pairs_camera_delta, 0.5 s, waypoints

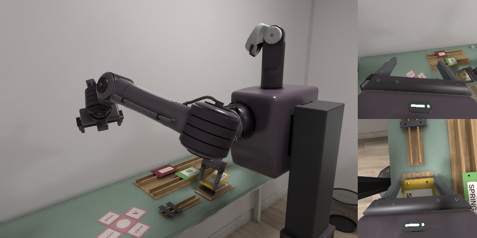R 134 300 1185, -33 94 -6, -63 -18 76, 90. L -265 23 856, -25 35 90, 93 -19 33, 110. Base. Camera 648, -3 -97 -25

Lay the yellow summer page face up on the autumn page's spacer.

R: position x=-1 y=+6 z=+2 rotation rx=+0.0 ry=+0.5 rz=+0.0 grip=-4 | L: position x=-1 y=+0 z=+0 | base forward=+0 left=+0 turn_left=+0.0
